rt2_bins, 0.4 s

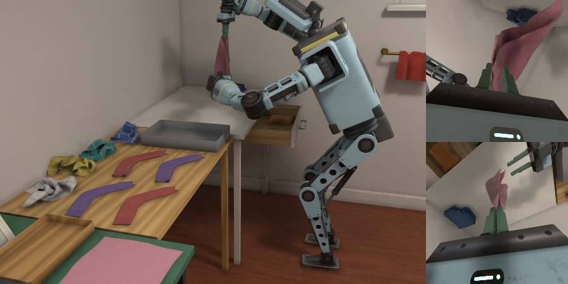R 597 -104 1208, 7 -2 -100, 30 95 1, 3. L 571 -17 1005, -2 -100 -4, 100 -2 1, 23. Base. Camera -17 2142 1489, 28 -89 -36, -96 -29 -2

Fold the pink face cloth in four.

0 128 128 128 128 128 128 249 128 126 127 128 128 128 201 128 128 128
